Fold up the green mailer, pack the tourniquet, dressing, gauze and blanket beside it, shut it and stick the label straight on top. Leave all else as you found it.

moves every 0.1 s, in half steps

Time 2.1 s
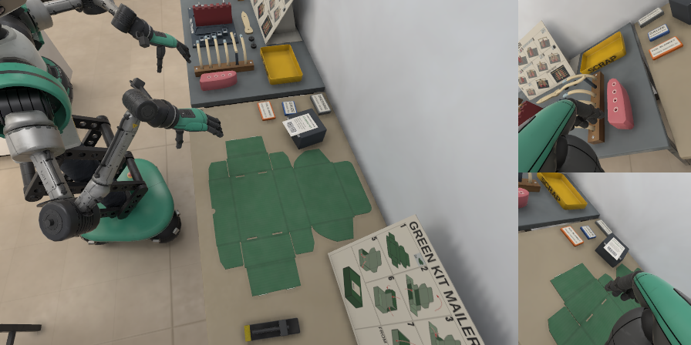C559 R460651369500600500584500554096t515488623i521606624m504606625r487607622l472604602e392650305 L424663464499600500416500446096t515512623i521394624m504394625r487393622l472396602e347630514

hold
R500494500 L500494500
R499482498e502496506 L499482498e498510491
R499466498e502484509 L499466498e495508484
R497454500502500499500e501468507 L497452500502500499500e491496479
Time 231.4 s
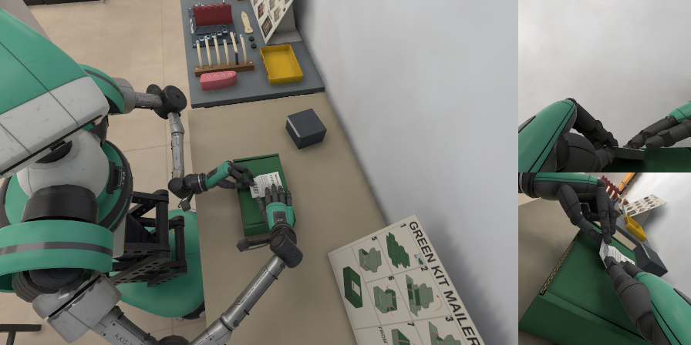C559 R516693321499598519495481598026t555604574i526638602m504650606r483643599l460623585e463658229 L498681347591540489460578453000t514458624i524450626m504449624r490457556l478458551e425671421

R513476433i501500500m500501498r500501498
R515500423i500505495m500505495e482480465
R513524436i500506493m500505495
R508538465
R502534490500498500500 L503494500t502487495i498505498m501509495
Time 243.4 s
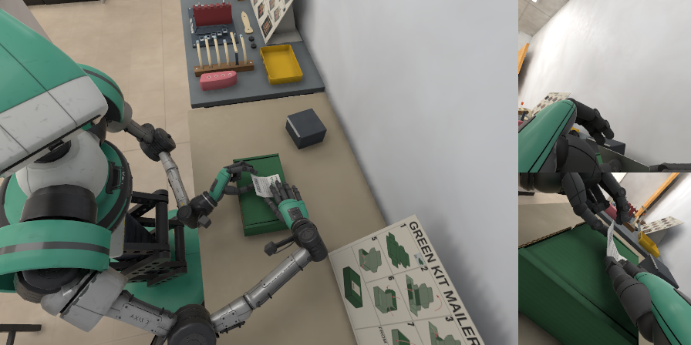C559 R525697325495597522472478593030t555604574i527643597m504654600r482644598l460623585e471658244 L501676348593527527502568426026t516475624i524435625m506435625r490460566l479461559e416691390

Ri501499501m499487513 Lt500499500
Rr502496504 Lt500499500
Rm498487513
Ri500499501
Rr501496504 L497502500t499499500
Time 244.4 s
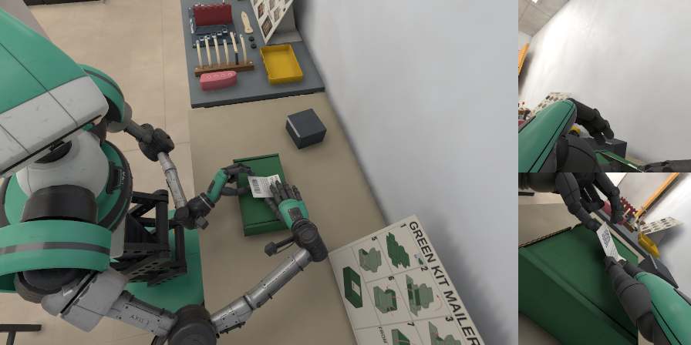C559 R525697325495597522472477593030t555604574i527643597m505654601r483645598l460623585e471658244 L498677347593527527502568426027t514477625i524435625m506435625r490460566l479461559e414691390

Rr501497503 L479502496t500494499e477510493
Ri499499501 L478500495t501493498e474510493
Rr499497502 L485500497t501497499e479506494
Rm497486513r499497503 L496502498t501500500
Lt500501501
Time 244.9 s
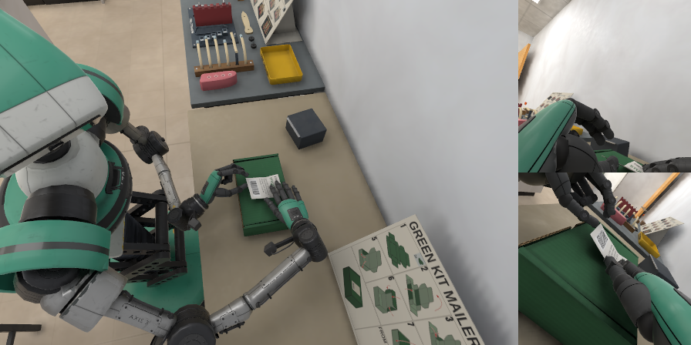C559 R525696325495597522472478593030t555604574i526643597m505654601r483644598l460623585e471658244 L494677346593527527502568426021t515471624i524435625m506435625r490460566l479461559e409693388

hold
Rm497485514r500498503
hold
hold
Rr499498502 L490484510
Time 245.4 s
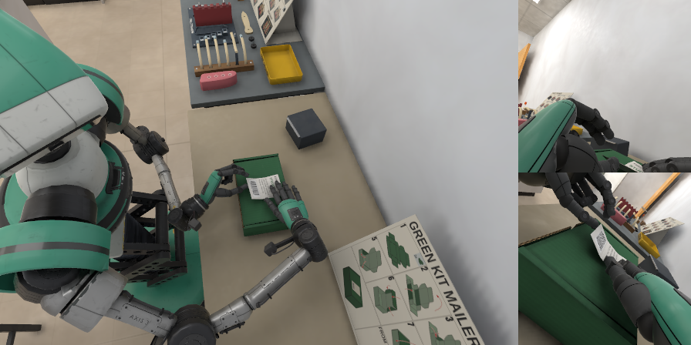C559 R525696325495597522472477593030t555604574i526643597m504654601r483645598l460623585e471658244 L494678346593527527502568426022t515472625i524435625m506435625r490460566l479461559e409693388

Rm497484514 L482470522500500503500
Rr499498501 L496468549504506512500e466500540
Ri501500500 L522476572508514519500e463494563
Rm498484515 L539484577509520527500
Rm498483515r500497503 L544488564510522528500
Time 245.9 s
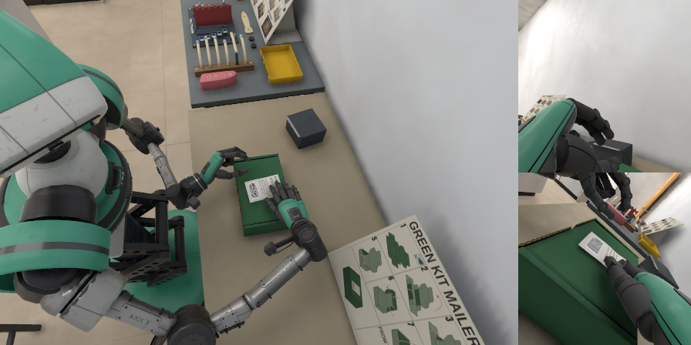C559 R525697325495597522472478593030t555604574i527643597m504654601r482644598l460623585e471658244 L495672359591537520487570429022t515472625i524435625m506435625r490460566l479461559e403692400

L544490552510524528500
Rr500497504 L541492544510524528500
Rm498483516 L536494535509522531500
Rm498482516r500498503 L534494529509522531500
Ri499500500r500499501 L529496520511524530500e516470546
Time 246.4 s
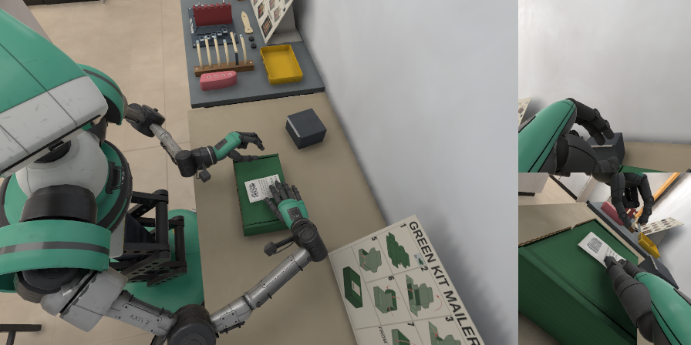C559 R525696325495597522472477593030t555604574i527643597m504653602r482644598l460623585e471658244 L505670369581559507456568441022t515472625i524435625m506435625r490460566l479461559e403686414

Rm498483516 L524496514510524528500e518468545
L518498509510522528500
L515498506509522531500
Rm497483516 L513500503509524531500
Rr500499501 L511500501509524531500
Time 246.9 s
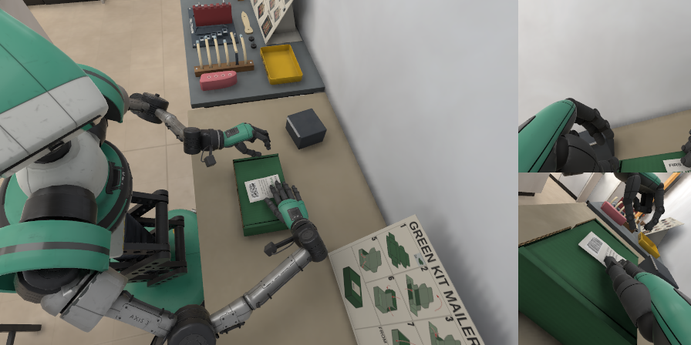C559 R525696325495597522472477593030t555604574i526644597m504654601r483644598l460623585e471658244 L508671371564577498429557459022t515472625i524435625m506435625r490460566l479461559e408678423

L511504501511522530500
L512504498508522529500
Rr499499501 L512506498508524529500
Rm497483515 L510504500509524531500
L510506500509522531500
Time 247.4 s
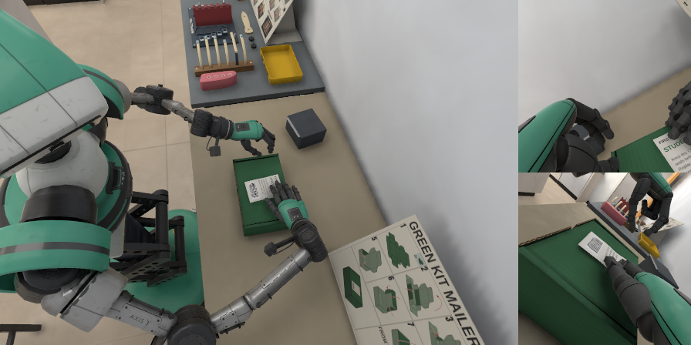C559 R525696325495597522472477593030t555604574i526644597m504654601r482644598l460623585e471658244 L510672371541591495410539479022t515472625i524435625m506435625r490460566l479461559e416672427

L512508498508522529500
Rm498482516 L512510498510524528500
Rr500500501 L510512497511524530500
L511520494509522531500
L512528493507520528500
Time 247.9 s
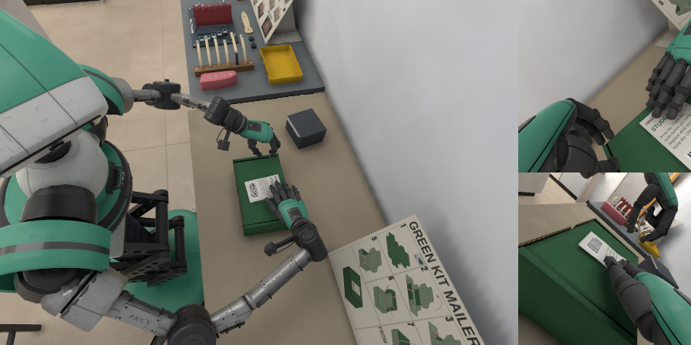C559 R525696325495597522472477593030t555604574i526644597m504654601r482645598l460623585e471658244 L511675370515599498401515501022t515472625i524435625m506435625r490460566l479461559e425667426

L508536494505514516500e515492496
Rr500496504 L505542493502506506500
L503546495
R499516496r500497502 L503546495
R491512495r500501499 L502530496500500500500
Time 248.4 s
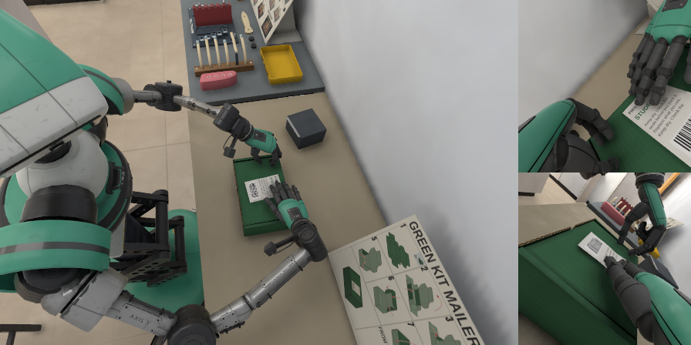C559 R525696325495597522472477593030t555604574i526643597m504653602r482644599l460623585e471658244 L511684369507600500401507507022t515472625i524435625m506435625r490460566l479461559e425667425

R478510492r501501499
R468512492r501501499 Lt502501500
R461514490
R456514490490498500500m507485514
R456514490m508485514 Lt503501501
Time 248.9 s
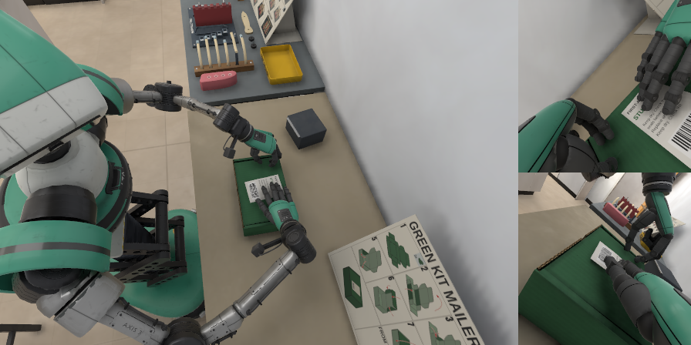C559 R517696323495598521474479594029t555604574i526643597m496651604r483645598l460623585e467659237 L511684369507600500401507508022t513471623i524435625m506435625r490460566l479461559e425667425

R456516490m509486513 Lt504501501
R457516491m510486513 Lt504502502
R469516494m511487513 Lt505502502
Rm511487512
hold
